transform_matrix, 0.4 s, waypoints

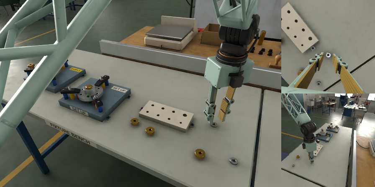R 912 -151 54, -1 1 -100, 70 -71 -1, 41. Base. Camera 288 -204 579, 69 43 -58, 50 -86 -5
matrix: 0.710 0.705 -0.009 0.912 0.705 -0.709 0.012 -0.151 0.002 -0.015 -1.000 0.054; gripper: 0.041
base: 0.000 0.000 0.000

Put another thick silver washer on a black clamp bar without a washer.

matrix: 0.710 0.704 0.001 0.912 0.704 -0.710 0.000 -0.150 0.000 0.001 -1.000 0.026
